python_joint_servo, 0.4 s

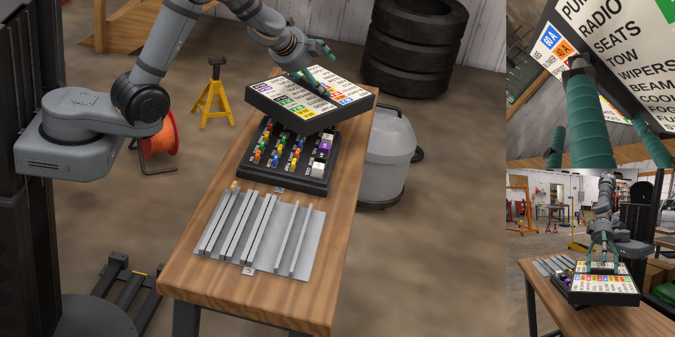R joints 4 -42 18 114 -67 -9 155, 625 355 168, 53 57 -63, -44 -46 -77, 105. Torso joints 733. Base. Camera 499 -1274 927, -1 83 -55, 99 8 11
arm.servo_j([0.065, -0.728, 0.319, 1.991, -1.164, -0.151, 2.713])
arm.gripper.move(0.105)
torso.move(0.733)
base.move(0.000, 0.000, 0.000)

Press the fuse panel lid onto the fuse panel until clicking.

arm.servo_j([0.147, -0.576, 0.286, 2.054, -1.486, -0.534, 2.910])
arm.gripper.move(0.096)
